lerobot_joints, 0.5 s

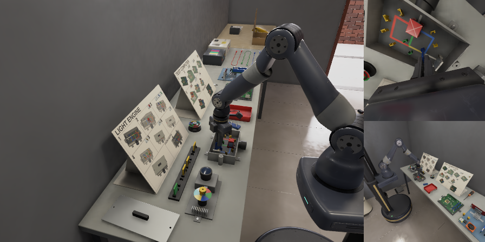R joints 32 51 86 1 42 114, 463 -246 53, 1 0 -100, -56 83 0, 4. Torso joints 536. Base. Camera 508 721 771, 11 -84 -53, -99 -11 -2
{"j1.pos": 31.6, "j2.pos": 51.0, "j3.pos": 86.4, "j4.pos": 0.6, "j5.pos": 42.2, "j6.pos": 113.6, "grip.pos": 4, "t1.pos": 536.4, "forward.pos": 0.0, "left.pos": 0.0, "turn_left.pos": 0.0}

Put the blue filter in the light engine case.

{"j1.pos": 31.7, "j2.pos": 52.6, "j3.pos": 86.2, "j4.pos": 0.6, "j5.pos": 40.7, "j6.pos": 113.5, "grip.pos": 0, "t1.pos": 536.4, "forward.pos": 0.0, "left.pos": -0.2, "turn_left.pos": 0.0}
